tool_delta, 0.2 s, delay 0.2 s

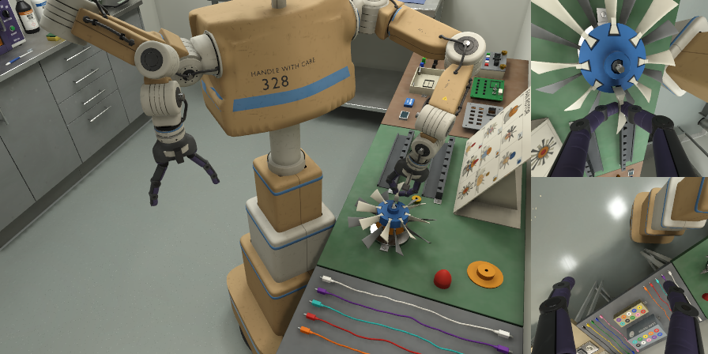R -233 642 757, 0 100 0, 91 0 43, 126, tips 0 -74 146, 0 74 147. L 334 906 997, -15 95 28, -89 -25 38, 0, tips 0 8 145, 0 -7 146. Base. Camera 1809, -5 63 77, 100 8 0

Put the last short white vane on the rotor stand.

R500500500500500500500 L501500502500500499500t500478487i500533478 B500500500
